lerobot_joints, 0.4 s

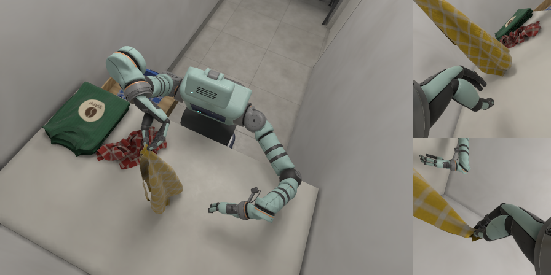R joints 151 34 -27 34 107 -96 -52, 611 -20 1393, 92 19 -34, -21 98 0, 0, tips 13 32 105, 18 40 105, 4 40 105. L joints 82 70 -23 90 141 -93 -2, 600 210 978, 9 -26 -96, -32 91 -27, 30, tips 12 -18 104, 18 -61 105, 3 -60 105. Torso joints 83. Base. Camera 787 141 1898, -45 -9 -89, -38 92 10
{"right_j1.pos": 151.3, "right_j2.pos": 34.0, "right_j3.pos": -26.5, "right_j4.pos": 34.0, "right_j5.pos": 107.0, "right_j6.pos": -95.7, "right_j7.pos": -52.4, "right_grip.pos": 0, "right_thumb_x.pos": 12.5, "right_thumb_y.pos": 32.4, "right_thumb_z.pos": 104.9, "right_index_x.pos": 18.1, "right_index_y.pos": 40.1, "right_index_z.pos": 104.9, "right_middle_x.pos": 3.7, "right_middle_y.pos": 39.6, "right_middle_z.pos": 105.1, "left_j1.pos": 81.9, "left_j2.pos": 70.0, "left_j3.pos": -22.9, "left_j4.pos": 89.5, "left_j5.pos": 141.0, "left_j6.pos": -93.5, "left_j7.pos": -2.2, "left_grip.pos": 37, "left_thumb_x.pos": 12.3, "left_thumb_y.pos": -18.2, "left_thumb_z.pos": 104.1, "left_index_x.pos": 17.9, "left_index_y.pos": -60.9, "left_index_z.pos": 104.8, "left_middle_x.pos": 3.3, "left_middle_y.pos": -60.3, "left_middle_z.pos": 105.0, "t1.pos": 82.9, "forward.pos": 0.0, "left.pos": 0.0, "turn_left.pos": 0.0}

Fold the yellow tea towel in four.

{"right_j1.pos": 152.2, "right_j2.pos": 33.3, "right_j3.pos": -26.3, "right_j4.pos": 32.2, "right_j5.pos": 107.3, "right_j6.pos": -96.1, "right_j7.pos": -53.6, "right_grip.pos": 0, "right_thumb_x.pos": 18.5, "right_thumb_y.pos": 71.5, "right_thumb_z.pos": 80.5, "right_index_x.pos": 13.9, "right_index_y.pos": 15.2, "right_index_z.pos": 89.1, "right_middle_x.pos": 4.6, "right_middle_y.pos": 26.8, "right_middle_z.pos": 96.8, "left_j1.pos": 81.8, "left_j2.pos": 70.0, "left_j3.pos": -22.8, "left_j4.pos": 89.5, "left_j5.pos": 141.1, "left_j6.pos": -93.4, "left_j7.pos": -2.2, "left_grip.pos": 37, "left_thumb_x.pos": 12.5, "left_thumb_y.pos": -18.1, "left_thumb_z.pos": 104.0, "left_index_x.pos": 17.9, "left_index_y.pos": -60.9, "left_index_z.pos": 104.8, "left_middle_x.pos": 3.3, "left_middle_y.pos": -60.4, "left_middle_z.pos": 104.9, "t1.pos": 82.9, "forward.pos": -0.1, "left.pos": 0.1, "turn_left.pos": 0.0}
